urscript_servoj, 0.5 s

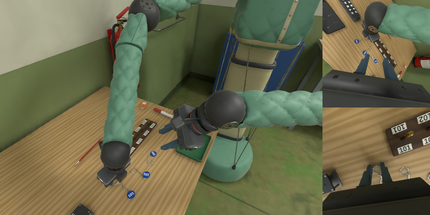R joints 78 29 -123 51 93 -62 -50, 938 -436 14, -6 -25 -97, -97 23 0, 24. L joints 60 7 -68 72 -103 60 1, 862 -267 241, 4 -66 -75, -79 -48 38, 39. Torso joints 888. Camera 1191 -146 640, -72 -30 -62, -40 92 2
servoj([1.3585, 0.5142, -2.1414, 0.8930, 1.6231, -1.0780, -0.8700]) # right
rq_move(199) # right
servoj([1.0402, 0.1257, -1.1804, 1.2628, -1.7960, 1.0457, 0.0156]) # left
rq_move(164) # left
set_torso([0.888])

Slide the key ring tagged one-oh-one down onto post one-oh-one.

servoj([1.3938, 0.5513, -2.1355, 0.9604, 1.6127, -1.1062, -0.8188]) # right
rq_move(207) # right
servoj([1.0403, 0.1270, -1.1807, 1.2663, -1.7972, 1.0456, 0.0180]) # left
